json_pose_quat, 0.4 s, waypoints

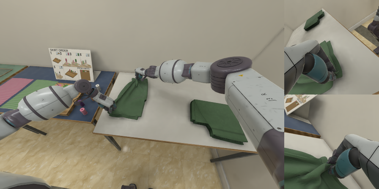R 918 129 56, 25 24 -94, 68 65 34, 0, tips 18 46 154, 31 61 154, 5 62 153. L 531 282 51, 0 0 -100, 0 100 0, 0, tips 18 -44 154, 26 -60 154, 6 -62 154. Base. Camera 192 8 662, 65 7 -76, 11 -99 0
{"right": {"position": [0.918, 0.129, 0.056], "rotation": [0.067, 0.388, 0.905, 0.161], "gripper": 0.000, "thumb": [0.018, 0.046, 0.154], "index": [0.031, 0.061, 0.154], "middle": [0.005, 0.062, 0.153]}, "left": {"position": [0.531, 0.282, 0.051], "rotation": [0.002, 0.001, 1.000, 0.001], "gripper": 0.000, "thumb": [0.018, -0.044, 0.154], "index": [0.026, -0.060, 0.154], "middle": [0.006, -0.062, 0.154]}, "base": [0.000, 0.000, 0.000]}

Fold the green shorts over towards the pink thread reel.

{"right": {"position": [0.921, 0.119, 0.067], "rotation": [0.070, 0.388, 0.905, 0.161], "gripper": 0.001, "thumb": [0.025, 0.075, 0.142], "index": [0.028, 0.043, 0.146], "middle": [0.006, 0.055, 0.150]}, "left": {"position": [0.529, 0.273, 0.066], "rotation": [0.000, 0.000, 1.000, 0.002], "thumb": [0.024, -0.076, 0.142], "index": [0.029, -0.043, 0.146], "middle": [0.007, -0.055, 0.150]}}
